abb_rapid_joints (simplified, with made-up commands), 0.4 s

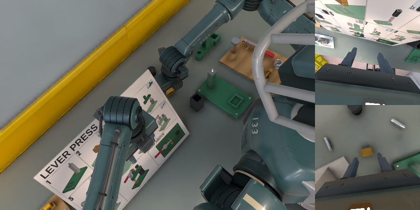R joints 106 13 -109 96 -85 74 -85, 457 -8 46, 16 -3 -99, -24 -97 -1, 55. L joints 138 64 -109 125 121 -99 60, 319 252 212, 0 0 -100, 0 -100 0, 61. Torso joints 278. Base. Camera 73 342 852, 41 -29 -87, -74 -66 -13
T_ROB_R: MoveAbsJ [106.3,12.9,-109.4,96.0,-85.0,73.5,-84.9], v10, fine, tool0;
T_ROB_R: g_MoveTo 55.3;
T_ROB_L: MoveAbsJ [138.2,63.8,-108.9,124.9,121.0,-98.9,60.0], v10, fine, tool0;
T_ROB_L: g_MoveTo 61.4;
Set_torso [278.1];
Set_base [0.0,0.0,0.0];

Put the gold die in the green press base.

T_ROB_R: MoveAbsJ [103.2,12.3,-111.4,94.5,-87.9,71.2,-84.8], v80, fine, tool0;
T_ROB_R: g_MoveTo 46.8;
Set_base [-0.1,0.0,0.0];
